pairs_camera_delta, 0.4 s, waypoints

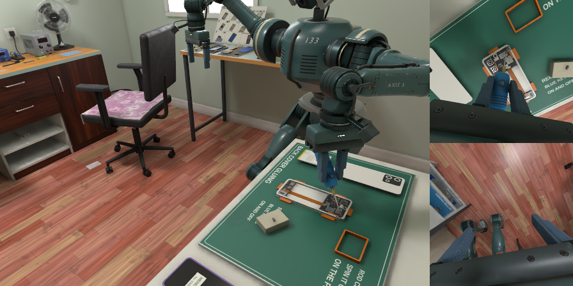R -62 -319 1172, 5 87 49, -54 -39 75, 110. L 262 72 674, 7 91 41, -99 12 -11, 29. Base. Camera 492, -5 -87 -49

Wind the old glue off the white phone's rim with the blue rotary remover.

R: position x=+0 y=+0 z=+0 | L: position x=-8 y=-3 z=+5 rotation rx=-0.1 ry=+0.1 rz=+0.0 grip=-29 | base forward=+0 left=+0 turn_left=+0.0
